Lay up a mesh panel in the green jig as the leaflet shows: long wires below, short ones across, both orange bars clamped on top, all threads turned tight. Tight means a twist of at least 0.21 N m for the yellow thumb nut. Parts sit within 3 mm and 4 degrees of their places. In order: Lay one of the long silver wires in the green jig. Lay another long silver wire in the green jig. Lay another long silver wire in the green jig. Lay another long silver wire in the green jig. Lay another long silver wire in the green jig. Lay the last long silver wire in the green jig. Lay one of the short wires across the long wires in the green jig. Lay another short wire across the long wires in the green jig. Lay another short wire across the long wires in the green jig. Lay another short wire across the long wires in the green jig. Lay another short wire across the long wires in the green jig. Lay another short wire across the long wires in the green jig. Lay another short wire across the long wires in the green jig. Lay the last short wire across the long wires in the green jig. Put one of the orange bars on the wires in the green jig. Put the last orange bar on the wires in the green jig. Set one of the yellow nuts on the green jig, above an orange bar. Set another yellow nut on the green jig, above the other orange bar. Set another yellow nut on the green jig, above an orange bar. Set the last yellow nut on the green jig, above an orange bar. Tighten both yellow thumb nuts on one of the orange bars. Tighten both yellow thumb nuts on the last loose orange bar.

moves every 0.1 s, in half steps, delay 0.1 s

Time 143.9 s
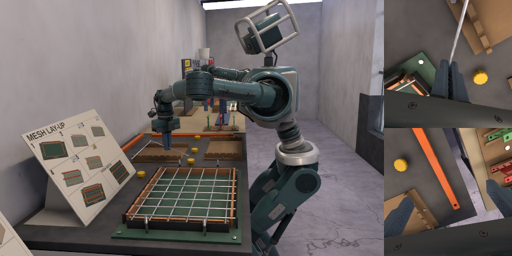C513 R522571684500600500534500594110e583532724 L474592553500600500576500565003e510522486

L544500426500464498500
L544500426500464498500
L544500426500466500500
L544500426498466500500
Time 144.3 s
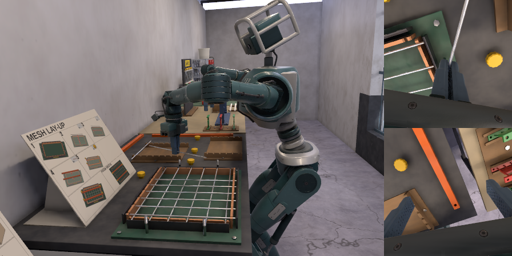C513 R522571684500600500534500594110e583532724 L483592537500600501557500582003e524524472

L542500428499464498500
L542500428500464498500
L544500428500466500500
L543500432498468500500
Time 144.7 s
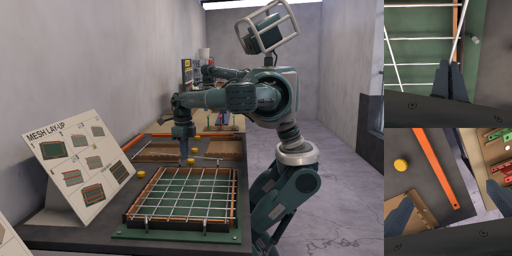C513 R522571684500600500534500594110e583532724 L493592521500600501533499595003e542532461

L531500446498474500500
L521500462500482500500
L511500480500490500500
hold
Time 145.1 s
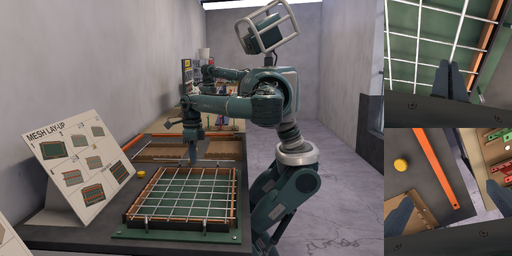C513 R522571684500600500534500594110e583532724 L499592511500600500517500599003e552537457

L500500500
hold
L500502500
L500518500
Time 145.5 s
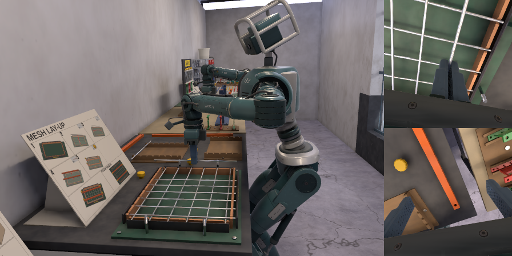C513 R522571684500600500534500594110e583532724 L499592510500600500515500599003e553537457

L500536502499500498500
L500546502
L498544500
L498534500
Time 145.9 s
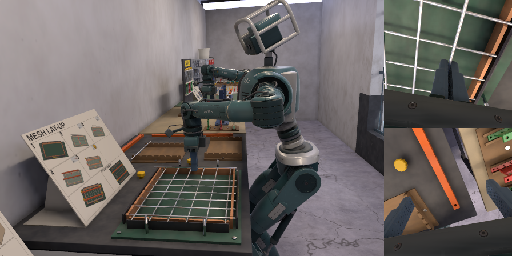C513 R522571684500600500534500594110e583532724 L499601511501600499515500599003e551537458

L500524500
L500518500
L500514500
L500508500
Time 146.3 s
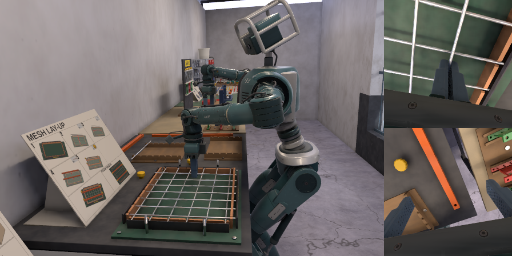C513 R522571684500600500534500594110e583532724 L499605511501600499515500599003e551537458

L500504500500500500513
L500502500
hold
hold
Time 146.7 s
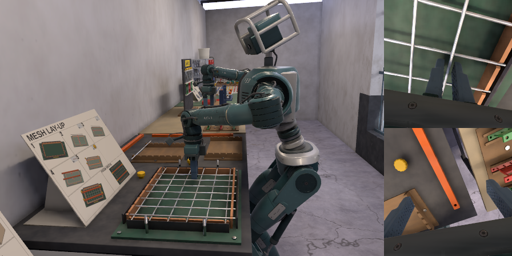C513 R522571684500600500534500594110e583532724 L499606511501600499515500599016e550537458

hold
hold
L500474500
L499450504500502500528
L490436518500508502500
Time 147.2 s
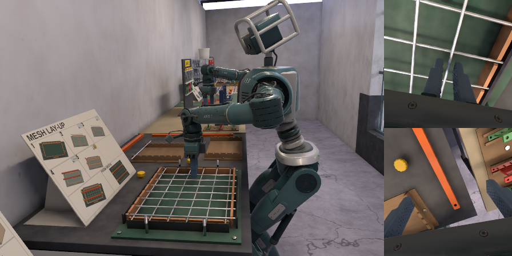C513 R522571684500600500534500594110e583532724 L499602511501600500515500599016e551537458

L477438538500516502500
L462456557498528500500
L453478569498536501500e410450541
L451490577498536501500
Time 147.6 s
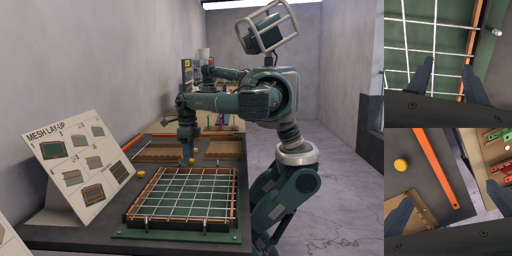C513 R522571684500600500534500594110e583532724 L492591522500600499534502594044e537530463

L451490577500536502500
L451490579500538502500
L448490580499538504500
L448490580499538504500
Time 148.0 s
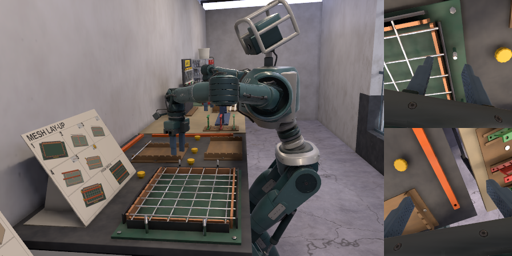C513 R522571684500600500534500594110e583532724 L482589537498600498556503583044e523524472

L448490580500538502500
L448492580500538502500e444482571
L449492578499538504500
L449490578499538504500
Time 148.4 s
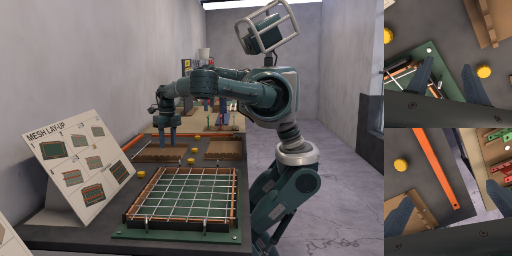C513 R522571684500600500534500594110e583532724 L469587557495600498579505561044e507519492

L451490579500538502500
L451490579499538504500
L449490578499538504500
L449490578499536504500e472502584
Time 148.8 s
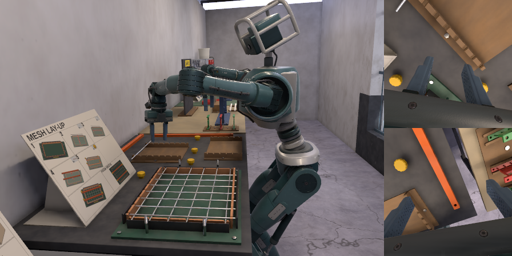C513 R522571684500600500534500594110e583532724 L459585574494600498593507536044e498519509

L448490580499536504500e478502585
L448490580499538504500e483504589
L449490578499538504500
L449490578499538504500
